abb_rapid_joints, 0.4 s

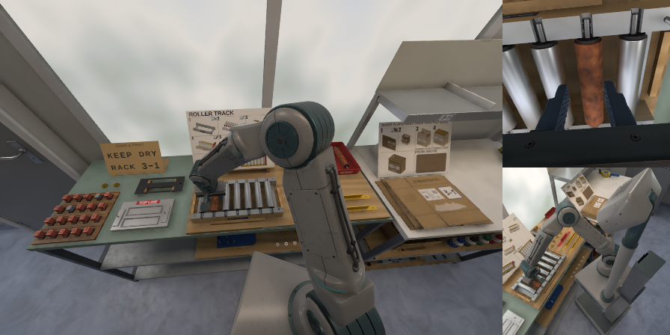R joints -40 36 30 109 -42 37 75, 320 445 106, 18 7 -98, -38 92 0, 39. Torso joints 584. Base. Head 18 48. Camera -2 175 734, 64 21 -74, 31 -95 0
MoveAbsJ [-39.8,35.6,29.6,109.5,-42.4,37.4,74.7], vmax, fine, tool0;
g_MoveTo 39.0;
Set_torso [584.4];
Set_base [0.0,0.0,0.0];
Set_head [18.0,48.0];

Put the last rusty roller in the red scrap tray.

MoveAbsJ [-41.1,36.0,29.0,109.0,-43.0,37.5,75.9], vmax, fine, tool0;
